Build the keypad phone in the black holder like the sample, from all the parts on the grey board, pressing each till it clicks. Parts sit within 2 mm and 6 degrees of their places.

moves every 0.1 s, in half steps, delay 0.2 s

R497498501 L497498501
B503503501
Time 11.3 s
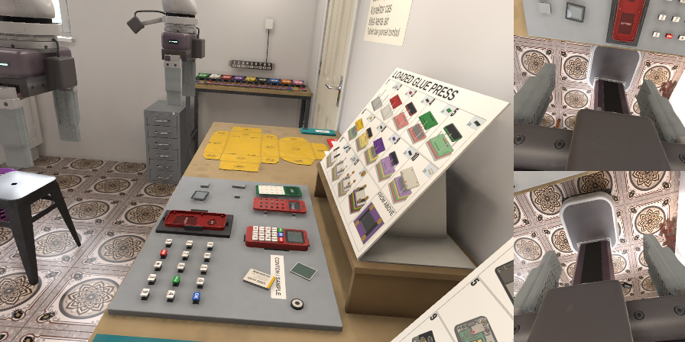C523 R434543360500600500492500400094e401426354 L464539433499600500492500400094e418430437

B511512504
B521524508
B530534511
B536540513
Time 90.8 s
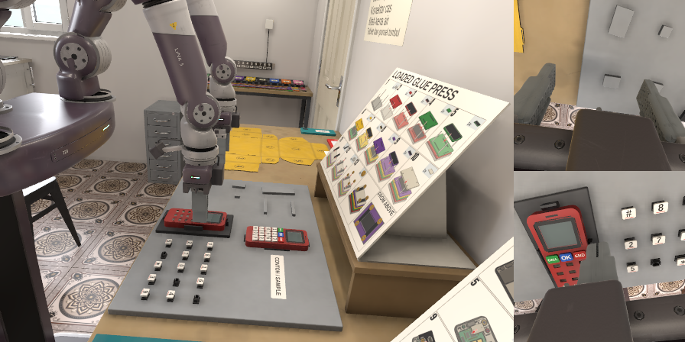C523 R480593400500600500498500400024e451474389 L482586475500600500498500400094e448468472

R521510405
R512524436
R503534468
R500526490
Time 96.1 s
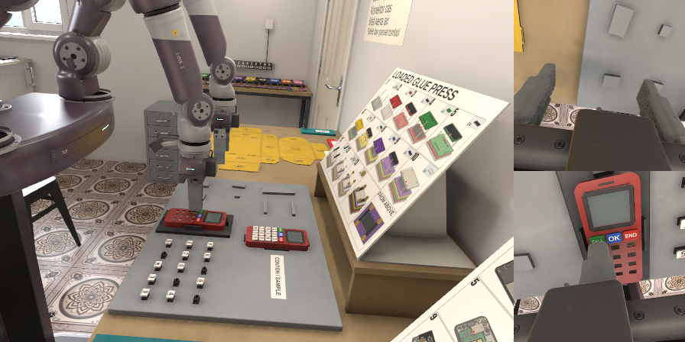C523 R474597422501600500498500400000e447479405 L482586475500600500498500400094e448468472

R498520499
R497522498
hold
R498520499501500503500
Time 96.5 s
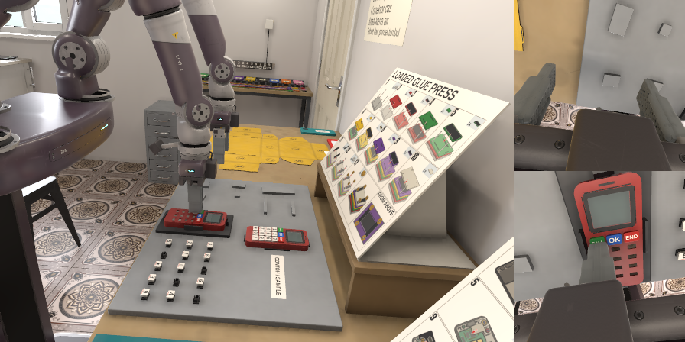C523 R474598422501600500498500400000e448479406 L481586475500600500498500400094e448468472

hold
hold
R498502496
R500486490
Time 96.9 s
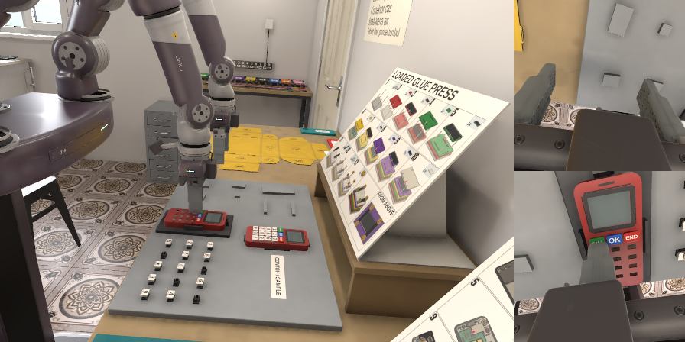C523 R474598422501600500498500400000e448479406 L481586475500600500498500400094e448468472

R501472467
R502466441500500500524
R498480421
R501494413e515484450 Le500500500
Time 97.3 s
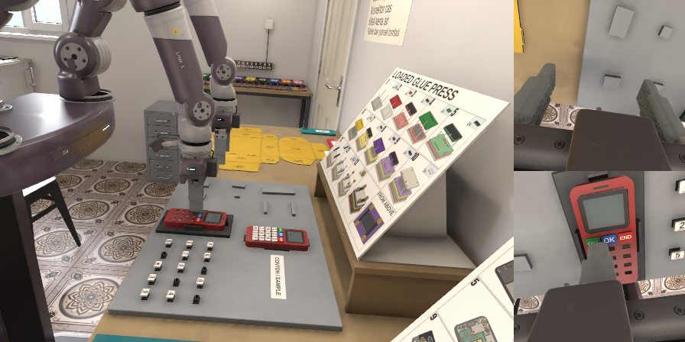C523 R475595417500600500498500400000e447475400 L482586475500600500498500400094e448468472

R503508417
R502518429
R500526454
R498528482
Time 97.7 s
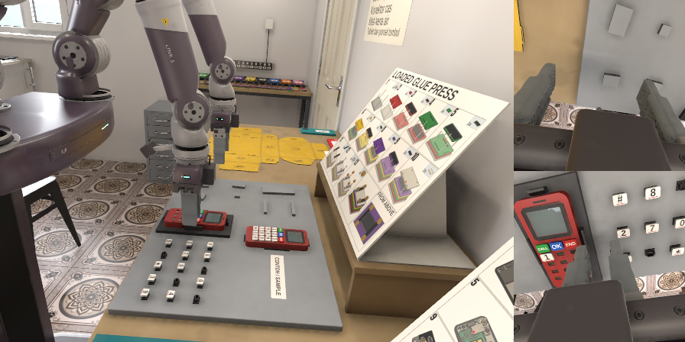C523 R475594400500600501498501400024e450474390 L482586475500600500498500400094e448468472

R496520495
hold
hold
hold
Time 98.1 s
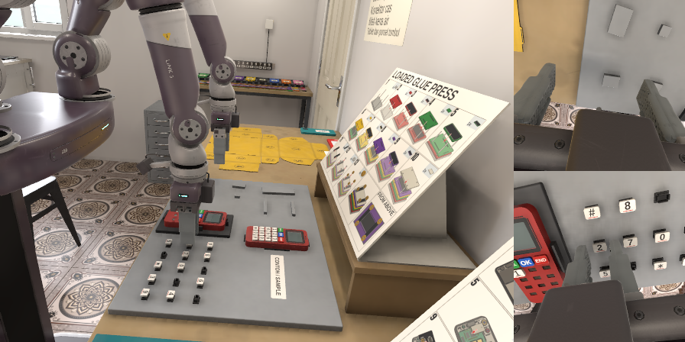C523 R475599396500600500498500400024e453477389 L482586475500600500498500400094e448468472

R500508500
R500516500
R498516499
R498508499
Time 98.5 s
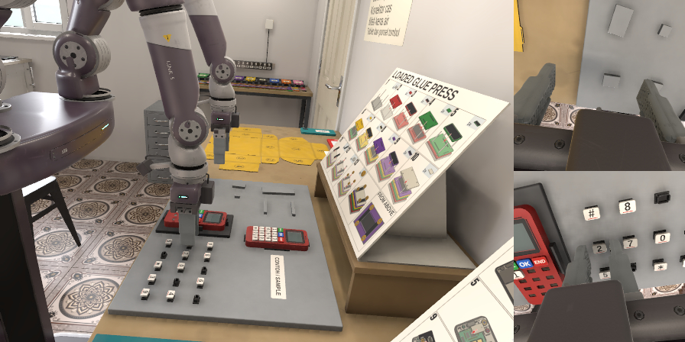C523 R476601396500600500498500400024e454479390 L482586475500600500498500400094e448468472

R497502501
R497500501
R498500499501500498489
hold
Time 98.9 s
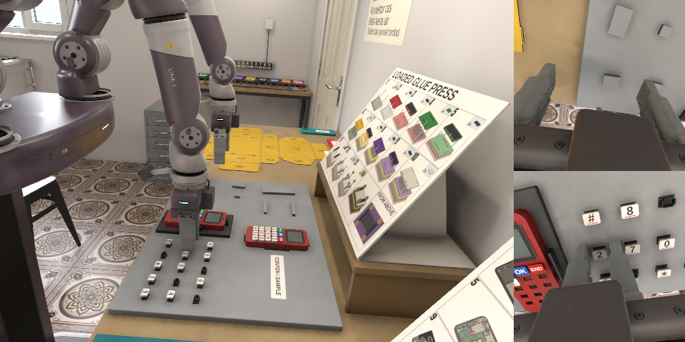C523 R476603396500600500498500400024e454480390 L482586475500600500498500400094e448468472

R498498499
hold
R497486501500500500497
R497468501
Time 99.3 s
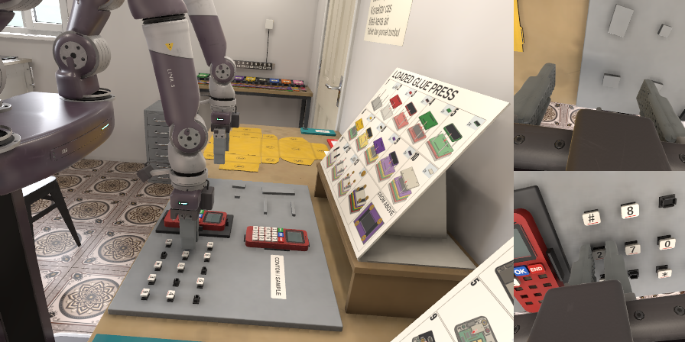C523 R476603396500600500498500400015e454480390 L482586475500600500498500400094e448468472

R496456519
R495456550
R494470573
R490488585
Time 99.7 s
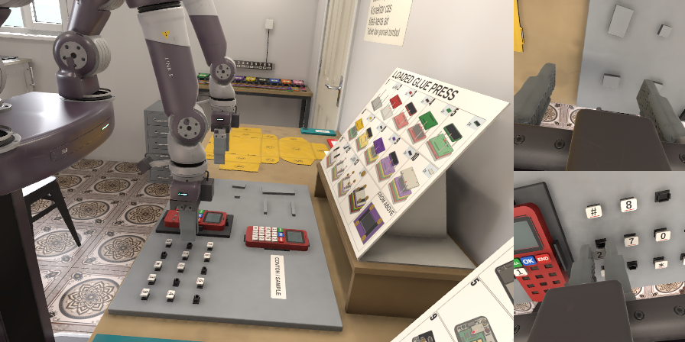C523 R475596399501600500498500400015e450474392 L482586475500600500498500400094e448468472

R493504575
R494518552
R496518527
hold
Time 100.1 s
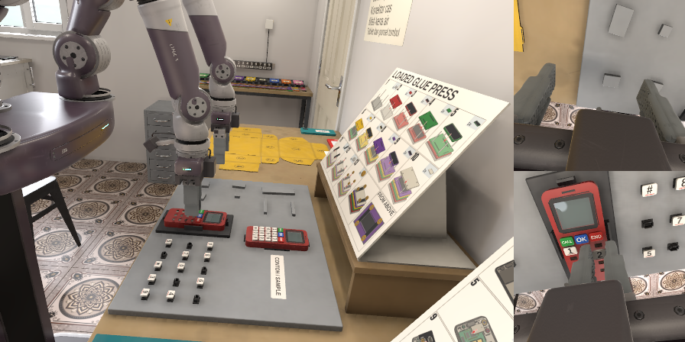C523 R474595416501600500498500400015e448475402 L482586475500600500498500400094e448468472

R498502499500502500500
R497500498
hold
hold
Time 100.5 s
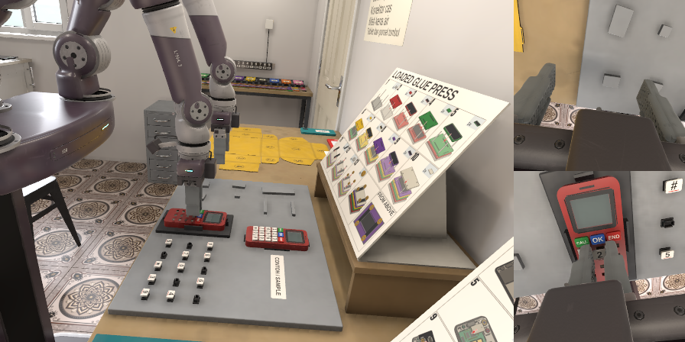C523 R474596417500600500497500400015e448477403 L482586475500600500498500400094e448468472

R498504499500498500500
R498508499
R498508499
R498506499500500500505
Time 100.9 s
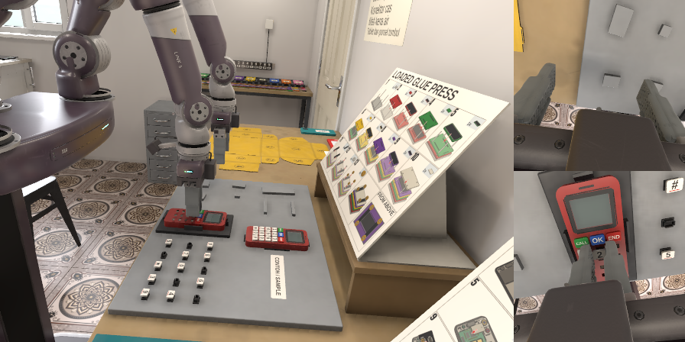C523 R474598417500600499498499400015e448477403 L482586475500600500498500400094e448468472

hold
R498498499
R498494499
R498490499501500498480
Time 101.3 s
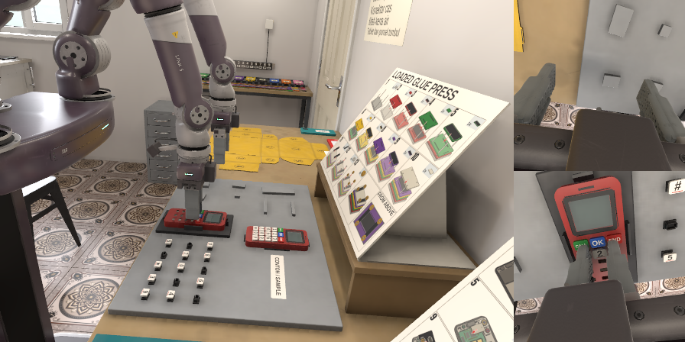C523 R474598417500600499498499400020e449478403 L482586475500600500498500400094e448468472

hold
R497496498
hold
R498500499
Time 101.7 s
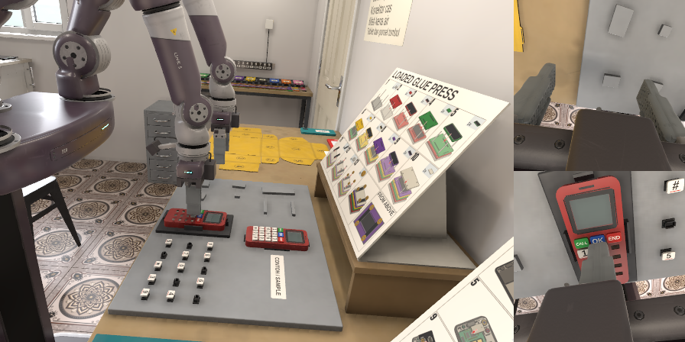C523 R474597417501600500498500400000e448477403 L482586475500600500498500400094e448468472

R498506499
R498514499
R498516499
R498520499
R498522499
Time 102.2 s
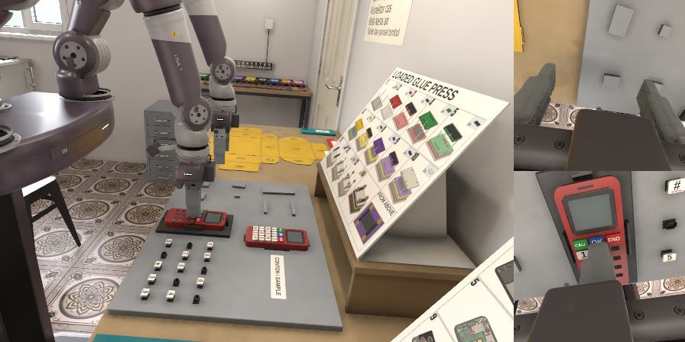C523 R474598417501600500498500400000e449478403 L482586475500600500498500400094e448468472

hold
hold
R496496495
R494476484501500503500
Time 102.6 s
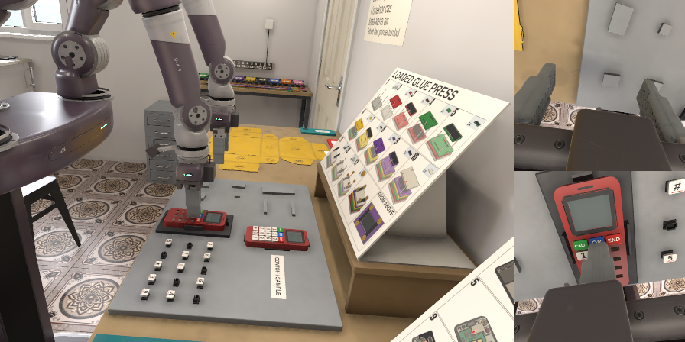C523 R474598417501600500498500400000e449478403 L481586475500600500498500400094e448468472

R490466450
R481472414500500500524
R474486395
R476494389
